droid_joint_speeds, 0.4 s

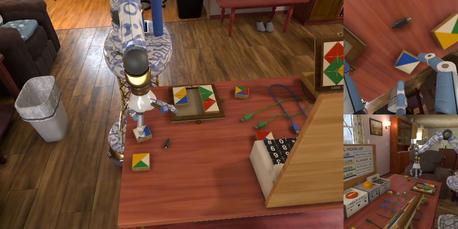R joints -15 39 -9 94 8 48 75, 556 70 832, -1 0 -100, 30 -95 0, 126, tips 0 -112 126, 44 25 147, -44 25 146. Torso joints 478. Base. Camera 1139 129 1426, -72 4 -69, 10 99 -4

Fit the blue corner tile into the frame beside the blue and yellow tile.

[0.01, 0.11, 0.01, 0.01, 0.02, -0.12, -0.01, 0.11, 0.000, 0.000, 0.000, 0.000, 0.000, 0.000, 0.000, 0.000, 0.000, 0.000, 0.000, 0.000, 0.000]
